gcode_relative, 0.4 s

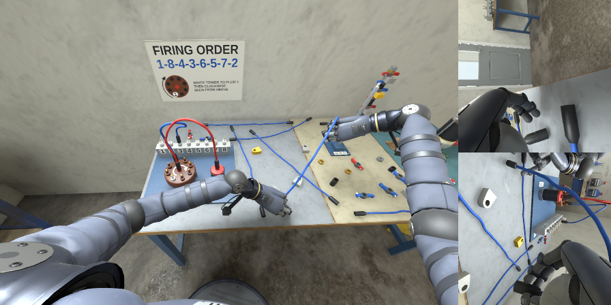R 710 -228 194, 69 34 -63, -55 82 -16, 10, tips 16 31 124, 24 56 125, 6 56 126, -10 42 56, -22 42 51. L 462 -78 31, 57 -33 -75, 51 86 0, 57, tips 15 -11 125, 24 -82 126, 7 -82 126, -10 -41 65, -21 -39 59. Base. Camera 127 19 638, 65 16 -74, 24 -97 0

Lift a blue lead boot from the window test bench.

T1 G91 G1 X0.0 Y0.0 Z0.0 A0.0 B0.0 C0.0 S0.0
T2 G91 G1 X-7.8 Y11.0 Z23.0 A4.5 B7.3 C0.3 S57.3
